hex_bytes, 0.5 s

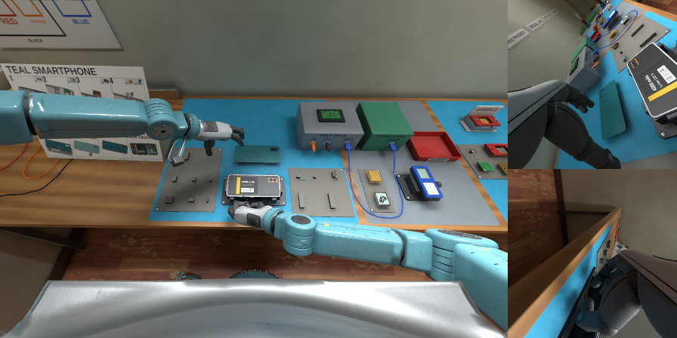R -22 572 233, -8 67 74, -100 -4 -7, 11, tips 17 28 107, 18 66 108, 7 43 74. L -89 485 383, 7 97 23, -94 14 -32, 88, tips 15 5 125, 21 -98 126, 4 -98 125. Base. Head 0 58. Camera 587, 0 85 53, 100 0 0

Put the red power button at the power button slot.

7DB7E78CB7BE80179DEEF80283C7F28007D37FD8007F67ED80080080080080080016D800800800800800800800800800800800800800800
